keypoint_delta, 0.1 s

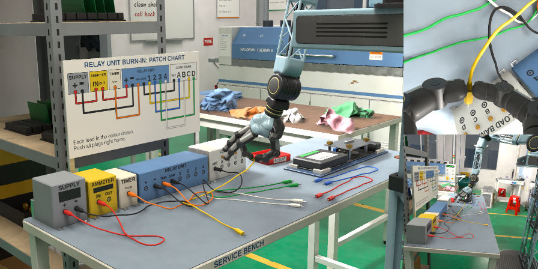R 170 467 1776, -33 91 23, -94 -32 -9, 4, tips 0 -16 158, 30 95 176, 0 11 161, -30 95 176. Base. Camera 571, 0 21 98, 100 1 0

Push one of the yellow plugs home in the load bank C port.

R513504540482497483493499476t500512492i500501500m500481488r500500500 B500500500
